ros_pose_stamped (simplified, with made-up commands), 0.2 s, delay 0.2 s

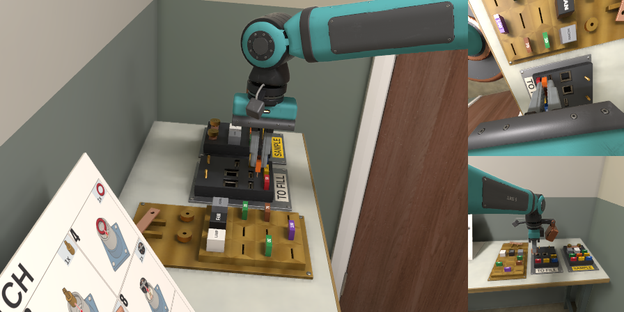R 414 -333 95, 0 1 -100, 95 -31 0, 8. Camera 710 424 521, -27 -84 -46, -96 27 7
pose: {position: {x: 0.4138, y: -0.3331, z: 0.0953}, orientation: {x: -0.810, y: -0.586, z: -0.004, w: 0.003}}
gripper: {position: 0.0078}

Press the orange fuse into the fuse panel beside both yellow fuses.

pose: {position: {x: 0.4044, y: -0.3912, z: 0.0756}, orientation: {x: -0.810, y: -0.586, z: 0.000, w: 0.000}}
gripper: {position: 0.0000}
